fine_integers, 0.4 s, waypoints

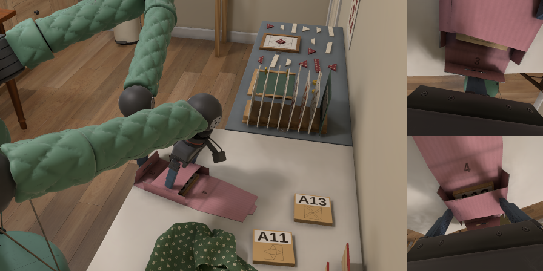R 724 153 44, -31 2 -95, -11 -99 2, 107. L 605 160 12, 0 0 -100, -12 -99 0, 0. Camera 1096 -619 765, -30 76 -58, 93 37 0
72394,15342,4439,-30973,1823,4875,10734,60531,16010,1249,-31357,1823,40,0

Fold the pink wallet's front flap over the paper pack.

72272,15330,3842,-31005,1690,4893,10772,61243,15858,2449,-31369,1804,-68,0
